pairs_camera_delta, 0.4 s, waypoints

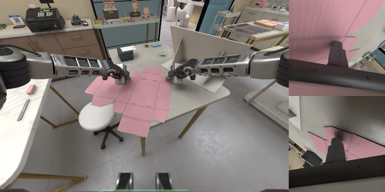R 153 -116 656, -32 7 95, -1 100 -8, 0. L -104 -116 657, 30 6 95, 0 -100 7, 0. Base. Head 0 49. Camera 435, 0 -66 -75

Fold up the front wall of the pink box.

R: position x=+30 y=+48 z=-33 rotation rx=-9.8 ry=+0.2 rz=-0.3 | L: position x=+40 y=+3 z=+7 rotation rx=+1.4 ry=+0.5 rz=-0.2 | base forward=+0 left=+0 turn_left=+0.0
